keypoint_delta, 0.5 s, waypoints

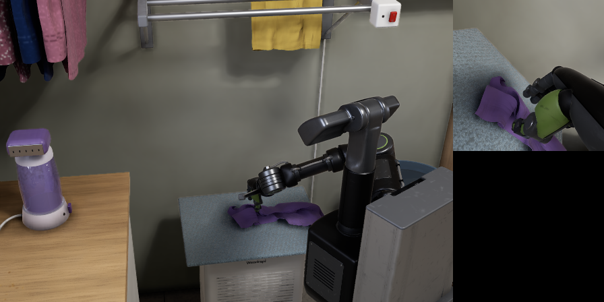R 85 1030 1468, -1 99 17, -21 -16 96, 39, tips 16 22 113, 25 77 114, 7 78 114, -12 46 64, -26 44 58. Camera 1149, 0 50 87, 100 1 0

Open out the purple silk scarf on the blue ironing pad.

R412539510507499549569469546t500501500i500501500m500500500r500500500l500500500
